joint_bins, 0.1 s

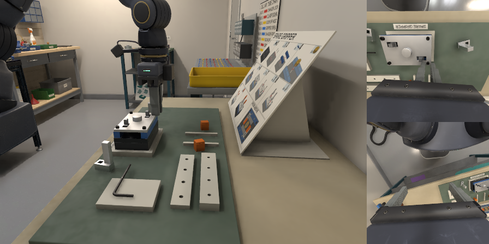R joints -48 -4 -9 113 -16 84 43, 274 -121 320, 0 0 -100, 0 100 0, 110. L joints 18 31 6 103 -32 47 17, 450 315 83, 0 0 -100, -13 99 0, 13. Torso joints 535. Base. Camera 693 -208 266, -29 89 -36, 95 31 -1

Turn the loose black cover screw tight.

128 128 128 128 128 128 128 255 127 128 126 128 129 128 134 30 128 128 128 128
